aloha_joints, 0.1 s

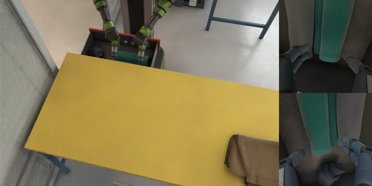R joints -34 -14 82 16 -92 32, 256 -81 710, 18 0 -98, 98 -1 18, 78, tips 0 -48 145, 12 47 147, -12 48 147. L joints -27 -17 84 13 -94 24, 257 116 710, 19 0 -98, -98 1 -19, 79, tips 0 48 146, 12 -47 147, -12 -47 147. Torso joints 738. Base. Camera 1400 408 2328, -46 -13 -88, -22 97 -3
[-0.477, -0.288, 1.459, 0.218, -1.634, 0.427, 0.62, 0.000, 0.048, 0.146, 0.012, -0.047, 0.147, -0.012, -0.047, 0.147, -0.599, -0.249, 1.428, 0.284, -1.609, 0.555, 0.62, 0.000, -0.048, 0.145, 0.012, 0.047, 0.147, -0.012, 0.048, 0.147, 0.738, 0.000, 0.000, 0.000]

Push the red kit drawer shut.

[-0.489, -0.324, 1.537, 0.213, -1.651, 0.446, 0.63, 0.000, 0.049, 0.145, 0.012, -0.048, 0.146, -0.012, -0.048, 0.147, -0.618, -0.283, 1.504, 0.278, -1.622, 0.583, 0.62, 0.000, -0.048, 0.145, 0.012, 0.047, 0.147, -0.012, 0.048, 0.146, 0.738, 0.000, 0.000, 0.000]
